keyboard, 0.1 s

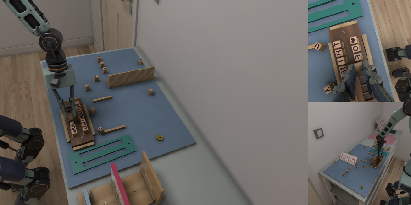R -259 685 575, 10 96 -24, -90 -1 -43, 17. Base. Camera 781, 8 72 69, 99 -11 0

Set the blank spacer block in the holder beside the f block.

> f3 x6
